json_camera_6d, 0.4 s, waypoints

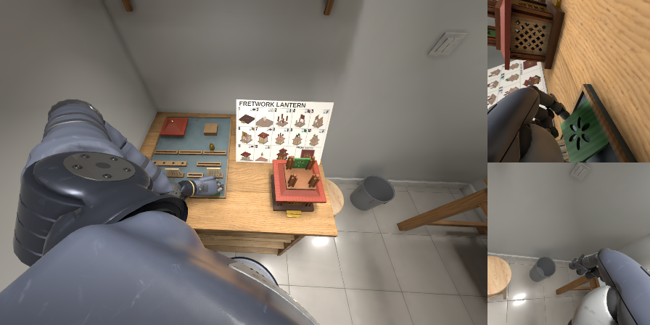R 513 4 282, 0 56 83, 57 -68 46, 96, tips 15 -12 123, 21 106 124, 4 106 125, -13 107 122, -28 104 102. L -137 104 809, 4 -6 100, -100 0 4, 40, tips 15 -9 124, 15 -85 125, 6 -44 72, -10 -40 64, -22 -39 58. Base. Head 35 56. Camera 767, 0 -56 -83
{"right": {"position": [0.513, 0.004, 0.282], "rotation": [-0.818, -0.477, 0.321, 0.575, -0.678, 0.457], "gripper": 0.096, "thumb": [0.015, -0.012, 0.123], "index": [0.021, 0.106, 0.124], "middle": [0.004, 0.106, 0.125], "ring": [-0.013, 0.107, 0.122], "little": [-0.028, 0.104, 0.102]}, "left": {"position": [-0.137, 0.104, 0.809], "rotation": [0.000, 0.998, 0.060, -0.999, -0.002, 0.036], "gripper": 0.040, "thumb": [0.015, -0.009, 0.124], "index": [0.015, -0.085, 0.125], "middle": [0.006, -0.044, 0.072], "ring": [-0.010, -0.040, 0.064], "little": [-0.022, -0.039, 0.058]}, "base": [0.000, 0.000, 0.000], "head": [0.613, 0.978]}

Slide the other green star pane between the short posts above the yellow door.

{"right": {"position": [0.513, 0.004, 0.282], "rotation": [-0.818, -0.477, 0.321, 0.575, -0.679, 0.457], "gripper": 0.096, "thumb": [0.015, -0.012, 0.123], "index": [0.021, 0.106, 0.124], "middle": [0.004, 0.106, 0.125], "ring": [-0.013, 0.107, 0.122], "little": [-0.028, 0.104, 0.102]}, "left": {"position": [-0.137, 0.106, 0.796], "rotation": [0.000, 0.998, 0.060, -0.999, -0.002, 0.036], "gripper": 0.039, "thumb": [0.015, -0.010, 0.124], "index": [0.015, -0.084, 0.125], "middle": [0.006, -0.044, 0.073], "ring": [-0.010, -0.040, 0.065], "little": [-0.021, -0.039, 0.059]}, "base": [0.000, 0.000, 0.000], "head": [0.610, 0.977]}
